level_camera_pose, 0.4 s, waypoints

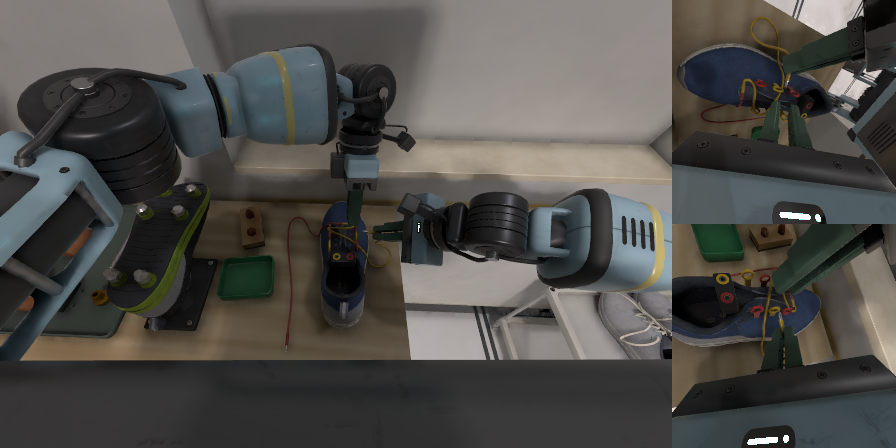R 86 433 294, -59 69 42, 10 -45 89, 4. L 31 397 308, -5 91 -40, 8 -40 -91, 13. Base. Head 0 54. Camera 1350, 0 81 59, 100 0 0
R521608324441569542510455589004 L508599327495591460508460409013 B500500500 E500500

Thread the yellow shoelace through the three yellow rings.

R520612324441569542511455589000 L507604328481588457508458410013
